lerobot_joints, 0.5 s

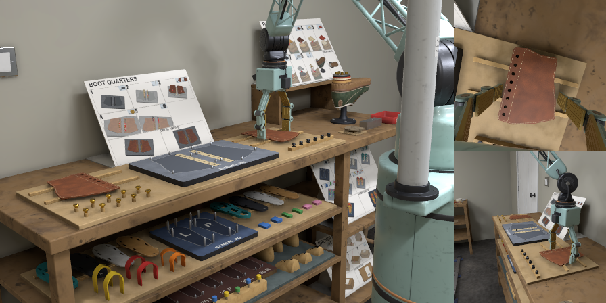R joints 27 54 85 0 42 -33, 829 -407 30, 0 0 -100, 11 -99 0, 149. Torso joints 161. Camera -433 1061 477, 69 -67 -26, -70 -71 -2
{"j1.pos": 27.0, "j2.pos": 53.6, "j3.pos": 84.5, "j4.pos": 0.2, "j5.pos": 41.9, "j6.pos": -33.4, "grip.pos": 85, "t1.pos": 161.2}

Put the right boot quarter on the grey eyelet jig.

{"j1.pos": 27.0, "j2.pos": 52.9, "j3.pos": 84.6, "j4.pos": 0.2, "j5.pos": 42.4, "j6.pos": -33.3, "grip.pos": 78, "t1.pos": 161.2}
